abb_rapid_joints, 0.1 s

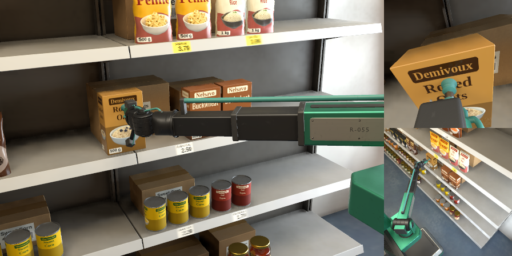R joints -46 85 156 156 -94 -46 96, 788 571 163, 100 0 -1, 0 -100 0, 0. Torso joints 580. Camera -555 971 577, 85 -41 -34, -44 -90 -2
MoveAbsJ [-46.3,85.2,155.9,155.9,-94.1,-46.3,96.1], vmax, fine, tool0;
g_MoveTo 0.0;
Set_torso [580.0];

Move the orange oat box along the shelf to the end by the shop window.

MoveAbsJ [-46.2,85.9,155.8,155.8,-93.6,-46.2,95.3], vmax, fine, tool0;
